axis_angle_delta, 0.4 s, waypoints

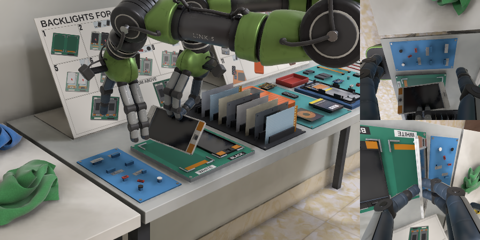R 434 160 907, -2 41 -91, -10 91 41, 0, tips 0 -8 144, 12 8 146, -12 9 146. L 431 319 933, -1 0 -100, 99 -15 -1, 126, tips 0 75 145, 12 -74 147, -12 -74 147. Base. Camera -379 924 1366, 67 -63 -39, -68 -73 3

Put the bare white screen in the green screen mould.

right position: -0.1 0.2 -2.0; rotation: 0.23 0.20 -0.95 5.8; thumb: 0.0 0.7 -0.3; index: 0.0 -0.8 -0.4; middle: 0.0 -0.9 -0.4
left position: 0.0 0.0 0.0; rotation: 0.80 -0.60 -0.02 0.3
base: 0.0 0.0 0.0
